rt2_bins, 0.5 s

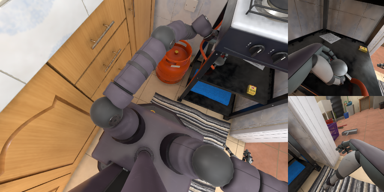R 252 -519 215, 83 12 -55, 18 -98 4, 114, tips 15 -24 137, 21 109 141, 4 109 141, -13 110 136, -28 111 118. L 665 -186 438, -56 -47 -68, -65 76 0, 38, tips 15 -4 140, 15 -79 140, 7 -35 69, -9 -34 61, -22 -34 54. Camera 22 23 1081, 32 16 -93, 44 -90 0

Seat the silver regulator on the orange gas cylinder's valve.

0 128 128 128 128 128 128 0 128 128 128 128 128 128 128 128 128 128 128 128 128 128 128 134 163 159 128 128 128 201 128 128 128 128 128 128 128 126 125 128 126 126 127 127 126
